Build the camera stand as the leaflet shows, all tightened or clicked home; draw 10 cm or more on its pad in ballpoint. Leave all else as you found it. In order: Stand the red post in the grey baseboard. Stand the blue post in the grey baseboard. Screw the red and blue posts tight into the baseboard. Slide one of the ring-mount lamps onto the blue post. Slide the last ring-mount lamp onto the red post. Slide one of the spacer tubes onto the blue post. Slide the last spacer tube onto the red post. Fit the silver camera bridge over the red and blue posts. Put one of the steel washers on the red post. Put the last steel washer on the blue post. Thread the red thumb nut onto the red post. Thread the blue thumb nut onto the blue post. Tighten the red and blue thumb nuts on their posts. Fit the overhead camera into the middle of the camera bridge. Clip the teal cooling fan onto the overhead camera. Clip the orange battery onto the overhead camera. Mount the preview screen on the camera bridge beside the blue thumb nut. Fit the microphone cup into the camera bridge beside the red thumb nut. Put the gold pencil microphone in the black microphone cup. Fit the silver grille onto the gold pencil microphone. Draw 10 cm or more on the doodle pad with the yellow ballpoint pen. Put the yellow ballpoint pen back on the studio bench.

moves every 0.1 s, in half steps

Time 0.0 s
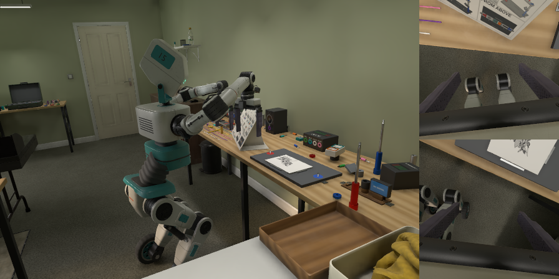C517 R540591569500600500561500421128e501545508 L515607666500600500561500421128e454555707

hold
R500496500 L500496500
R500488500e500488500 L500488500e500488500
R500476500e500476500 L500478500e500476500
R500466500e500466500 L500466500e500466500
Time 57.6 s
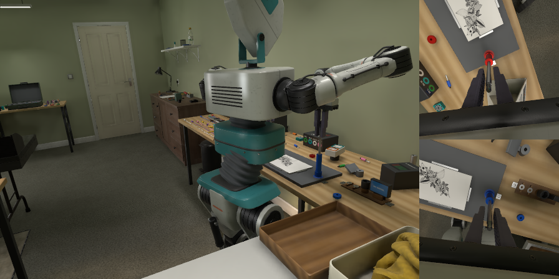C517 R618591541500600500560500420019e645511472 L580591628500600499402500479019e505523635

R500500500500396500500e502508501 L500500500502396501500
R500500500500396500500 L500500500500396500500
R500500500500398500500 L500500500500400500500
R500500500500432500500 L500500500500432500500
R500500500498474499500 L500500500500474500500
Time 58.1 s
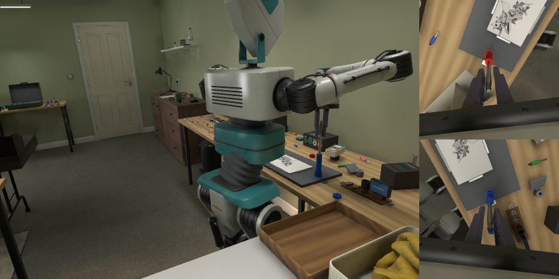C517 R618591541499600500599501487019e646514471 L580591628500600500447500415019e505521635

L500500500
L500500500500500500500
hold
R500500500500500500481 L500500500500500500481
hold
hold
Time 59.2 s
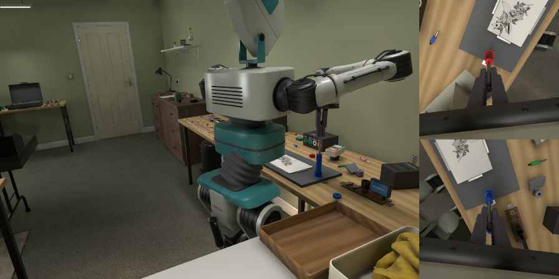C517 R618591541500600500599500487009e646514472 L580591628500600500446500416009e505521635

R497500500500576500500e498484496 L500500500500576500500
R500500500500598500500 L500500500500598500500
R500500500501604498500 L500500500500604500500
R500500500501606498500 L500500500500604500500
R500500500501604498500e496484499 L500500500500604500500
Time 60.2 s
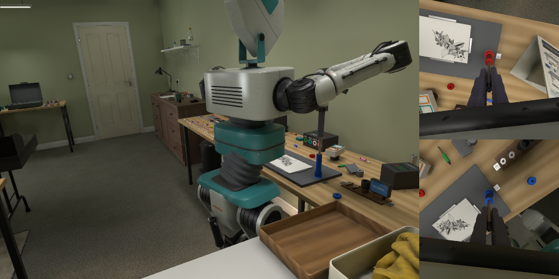C517 R618591541500600500452500412009e644507472 L580591628500600500441500581009e506523635

R498500499498604499500 L500500500500602500500
R500500497498604499500 L501500498500604500500e500500500
R500498497498604499500 L501500498500604500500
R500498497498604499500e491478505 L501500498500604500500
R498498499498604499500 L501500498500604500500
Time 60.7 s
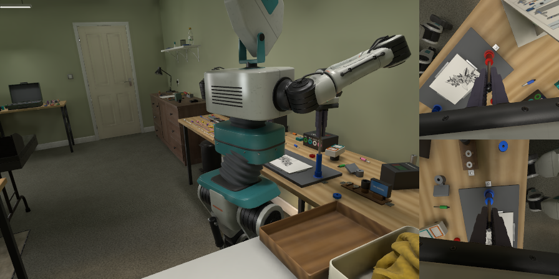C517 R618591541500600500402500481009e642503472 L580591628500600500524500597009e506524635

R498498499497604500500 L501500498500604500500
R500498497499604502500e488478506 L501500498500604500500e500498500
R498498499499604502500 L501500498500604500500
R498498499499604502500 L501500498500604500500
R498498499499604502500 L501500498500604500500
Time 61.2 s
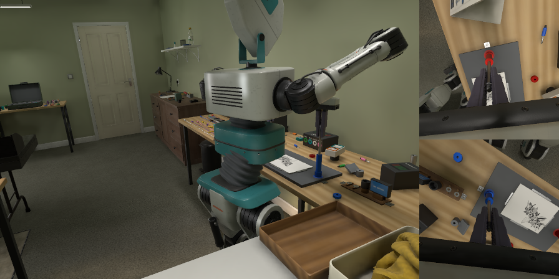C517 R618591541500600500437500578009e639497473 L580591628500600500597500524009e506525636

R498498499499604502500e487476507 L501500498500604500500
R498498499499604502500 L501500498500604500500
R498498499499604502500 L501502498500604500500
R498498499499604502500 L501502498500604500500e500500500
R498498499499604502500 L501502498500604500500
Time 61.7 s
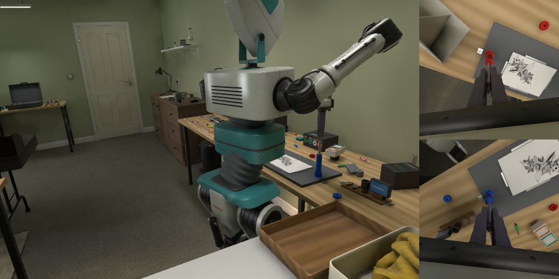C517 R618592541500600500530500595009e635491476 L580591628500600500574500433009e506526636

R498498499499604502500e478470509 L501502498500604500500
R498498499502602501500 L500502497500602500500
R498498499500568500500 L500502497500568500500
R498498499500526500500 L500500500500528500500
hold
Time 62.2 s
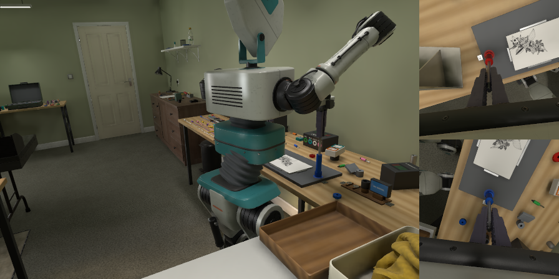C517 R618592541500600500579500561009e631485478 L580591628500600500522500402009e506526636

hold
R498498499500500500510 L500500497500498500510
hold
hold
hold
R502500501500496500500 L499502502500498500500
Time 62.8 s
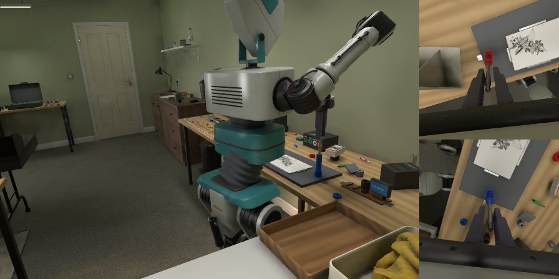C517 R618591540500600500580500561019e631485478 L581591627500600500522500403019e506527636

R502500501500464500500 L499502502500464500500
R500500500500422500500 L500500500500422500500e500496500
R500500497500402500500 L500498500500402500500
R500500500500396500500 L500500500500398500500
R500500500500396500500 L500502500500396500500e498492499
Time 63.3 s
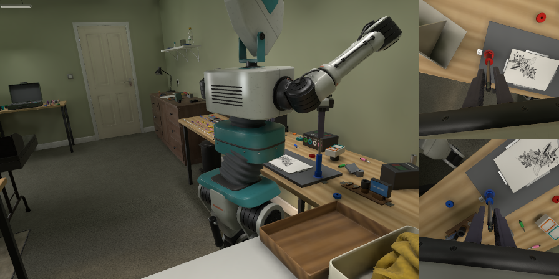C517 R618591540500600500523500597019e635490476 L580592627500600500578500438019e506526636

R500500500500396500500 L500500500500396500500
R500500500499396502500e515524494 L500498500500396500500
R500500500500396500500 L500498500500396500500
R500502500500396500500 L500500500501396498500
R500500500500396500500 L500500500500396500500
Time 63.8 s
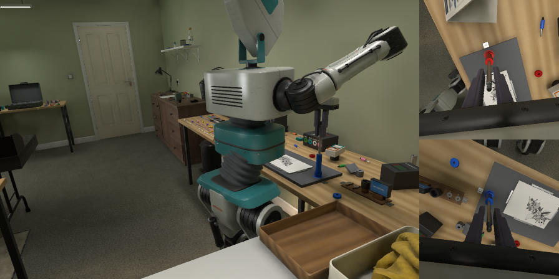C517 R618591540500600500432500573019e639497474 L580592627500600500595500531019e506525635

R500500500500398500500e508516496 L500500500500396500500
R500500500500398500500 L500502500500398500500
R500500500500396500500 L500500500501398498500
R500500500500396500500 L500500500501396498500
R500500500500396500500e507514498 L500500500500396500500e498492499
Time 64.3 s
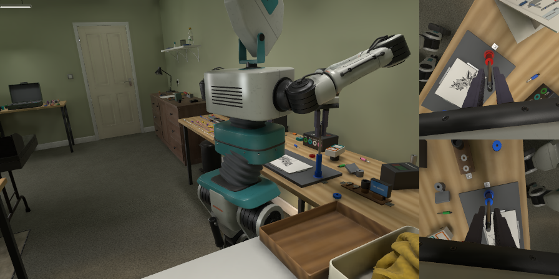C517 R618591540500600500401500484019e642503473 L580592627500600501527499596019e506525635

R500500500500396500500 L500500500498396499500
R500500500500396500500 L500498500500396500500
R500502500499396502500e506516499 L500500500500396500500
R502500501500396500500 L500500500500396500500
R500500500500396500500 L500500500500396500500
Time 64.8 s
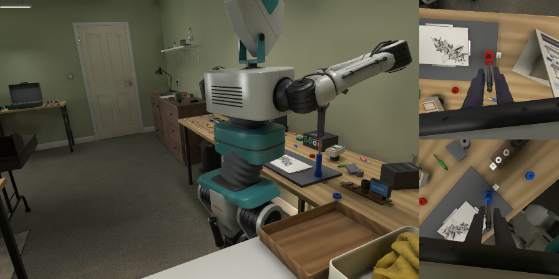C517 R618591541500600500459500409019e644507472 L580592628500600500435500576019e506524635

R498500499500396500500e504512498 L500500500500396500500e498492499
R500500500500396500500 L500500500500396500500
R500500500500396500500 L500500500501398498500
R500500500500396500500 L500500500501398498500
R500500500500396500500e502508501 L500500500500396500500
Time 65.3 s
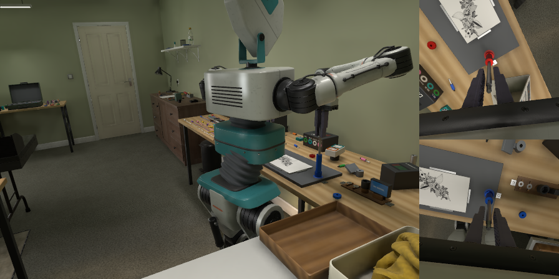C517 R618591540500600500553500415019e645512471 L580592627500600500401500489019e505523635

R500500500500396500500 L500500500500396500500
R500500500500396500500 L500500500500396500500e501490498
R500500500500400500500 L500500500500398500500
R502500501500432500500 L501500498500432500500
R500502500500472500500 L500500500500474500500
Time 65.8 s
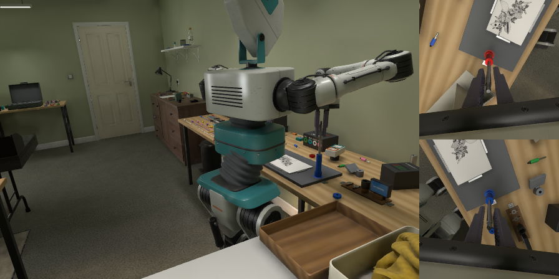C517 R618591540499600500599501483019e646514471 L580592627500600500443500418019e506521635

hold
hold
R500498500500502500481 L500500500500500500481
hold
hold
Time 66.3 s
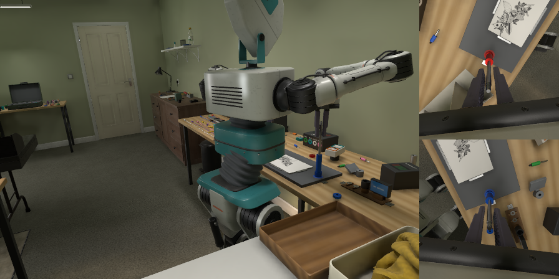C517 R618591540499600500599501489019e646515471 L580592628500600500447500415019e505521635

hold
hold
hold
R499500502500502500500 L500500497500504500500
R499500502500534500500e498490503 L501500498500536500500
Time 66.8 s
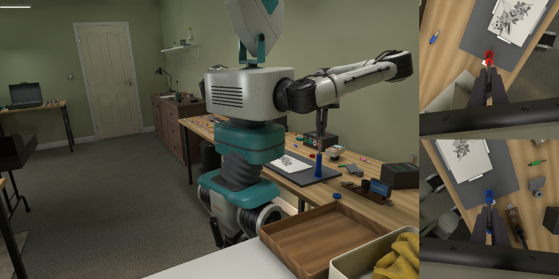C517 R618591540500600500599500485009e646514471 L580592628500600500444500417009e506521635

R499500502500576500500 L500500500500576500500
R499502502500600500500 L500500500500598500500
R500502503500604500500e496486502 L500500500500604500500
R500502503500604500500 L500500500500604500500
R502502501500604500500 L500500500500604500500e500500500
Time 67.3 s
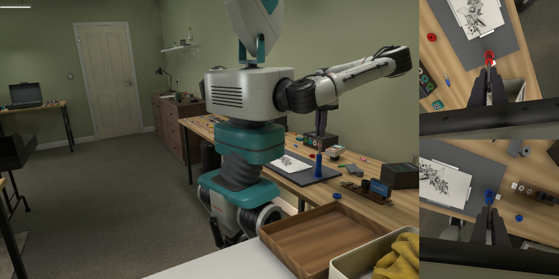C517 R618591541500600500547500412009e645511472 L580592628500600500400500495009e506523635

R502502501500604500500 L500500500500604500500
R500502500500604500500 L500500500500604500500
R500502500500604500500e495484504 L500500500500604500500
R501502498500604500500 L502500501500604500500
R501502498500604500500 L502500501500604500500
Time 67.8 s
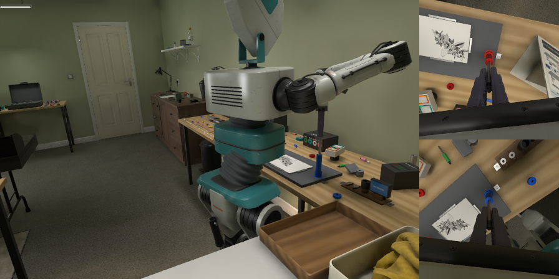C517 R618591541500600500453500412009e644507472 L580592628500600500441500581009e506524635

R501502498500604500500e493484502 L500500500502604501500
R501502498500604500500 L500500500502604501500e503500500
R501502498500604500500 L500500500500604500500
R500502497500604500500 L502498501502604501500
R500502497500604500500 L503498500502604501500
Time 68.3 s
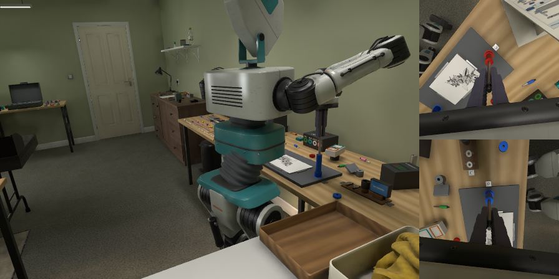C517 R618591541500600500400500491009e642503473 L580592628500600500534500594009e506525636

R500502497500604500500e490478503 L501498498500602500500e501496498
R500502497500604500500 L501498498500604500500
R497502498500604500500 L501498498502604501500
R497502498500604500500 L501498498500604500500
R497502498500604500500e488476506 L501498498500604500500
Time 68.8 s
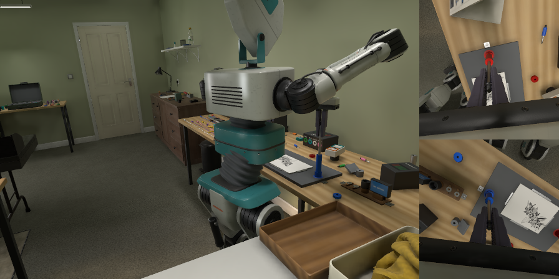C517 R618591541500600500430500571009e640498474 L580592628500600500594500533009e506525636

R497502498500604500500 L501498498500604500500
R497502498500604500500 L501498498500604500500
R496502499500602500500 L501498498500604500500
R496502499500602500500e481472511 L501498498500604500500e500496500
R496502499500604500500 L501498498500604500500
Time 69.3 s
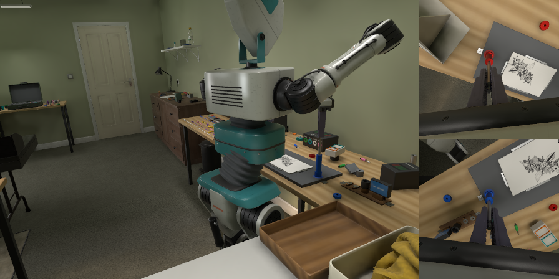C517 R618591541500600500530500595009e636491475 L580592628500600500574500433009e506526636

R496502499500604500500 L501498498500604500500
R497502500500600500500 L501498498500600500500
R497502500500568500500 L500498500500568500500
R496502502500528500500 L500498500500528500500
hold
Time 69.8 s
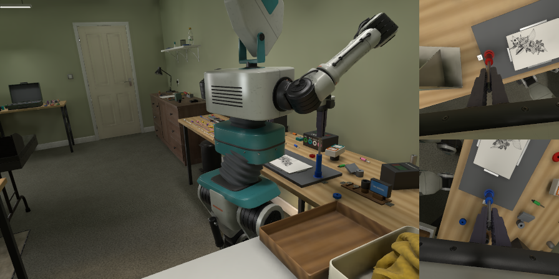C517 R618591540500600500579500561009e632486477 L580592628500600500523500403009e506527636

hold
R500500500500500500500
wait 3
R500500500500498500510 L500498500500500500510
hold
R500500500500500500500
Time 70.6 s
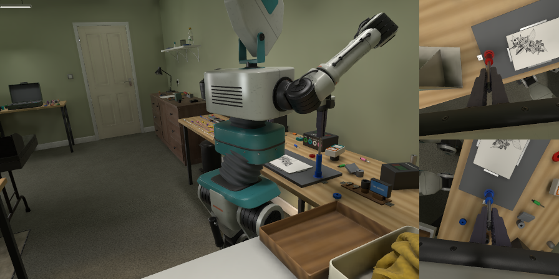C517 R618591540500600500579500561017e632486477 L580592628500600500522500403009e506527636

hold
hold
R499500502500472500500 L498500499500472500500
R496502502500428500500 L498502499500430500500
R496502502500402500500 L500502500500404500500
